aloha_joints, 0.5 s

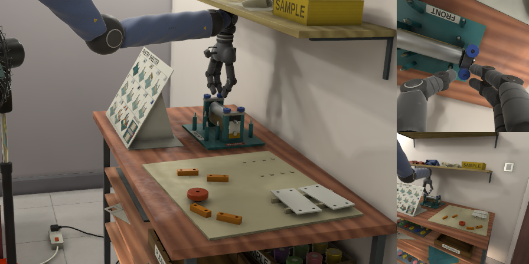R joints 43 9 15 52 -13 -96 -69, 983 -464 908, 2 4 -100, 43 90 5, 24, tips 0 -24 176, 15 22 178, -15 23 179. Torso joints 931. Base. Camera -1007 -1558 1464, 82 49 -30, 52 -85 4
[0.752, 0.163, 0.269, 0.915, -0.230, -1.673, -1.209, 0.16, 0.000, -0.024, 0.176, 0.015, 0.022, 0.178, -0.015, 0.023, 0.179, 0.931, 0.000, 0.000, 0.000]

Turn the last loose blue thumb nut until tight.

[0.765, 0.173, 0.292, 0.875, -0.387, -1.667, -1.517, 0.16, 0.000, -0.023, 0.176, 0.015, 0.023, 0.178, -0.015, 0.023, 0.179, 0.931, 0.000, 0.000, 0.000]
